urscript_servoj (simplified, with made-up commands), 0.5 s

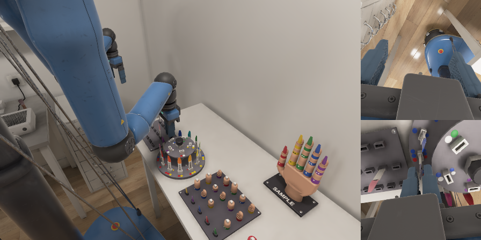R joints -26 -3 101 0 -98 41, 381 -67 95, 0 0 -100, -26 -97 0, 10. L joints 30 11 98 0 -109 -25, 444 425 173, 0 0 -100, 9 -100 0, 94. Torso joints 814. Base. Camera -40 -596 634, 55 60 -58, 71 -70 -5
right: servoj([-0.4583, -0.0559, 1.7577, 0.0005, -1.7034, 0.7210])
right: rq_move(227)
left: servoj([0.5217, 0.1956, 1.7032, -0.0019, -1.8976, -0.4361])
left: rq_move(1)
set_torso([0.814])
set_base([0.000, 0.000, 0.0000])

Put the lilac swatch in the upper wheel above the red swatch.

right: servoj([-0.5226, 0.0322, 1.7299, 0.0001, -1.7625, 1.0865])
right: rq_move(206)
left: servoj([0.5224, 0.1969, 1.7001, -0.0016, -1.8964, -0.4367])
left: rq_move(0)
set_base([0.000, 0.000, -0.0002])
